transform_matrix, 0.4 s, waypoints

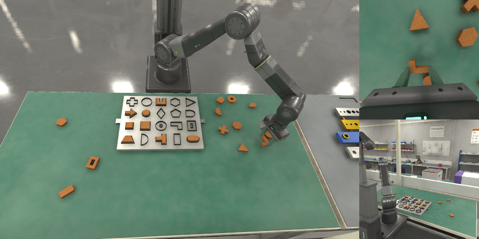R 527 441 40, 0 0 -100, -94 -34 0, 47. Base. Camera 1004 -47 853, -59 9 -80, 6 100 7
matrix: 0.336 -0.942 -0.002 0.527 -0.942 -0.336 0.003 0.441 -0.004 0.001 -1.000 0.040; gripper: 0.047
base: 0.000 0.000 0.000

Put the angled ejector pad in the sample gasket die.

matrix: 0.557 -0.831 -0.002 0.502 -0.831 -0.557 0.005 0.362 -0.006 -0.001 -1.000 0.070; gripper: 0.038
base: 0.000 -0.001 0.000
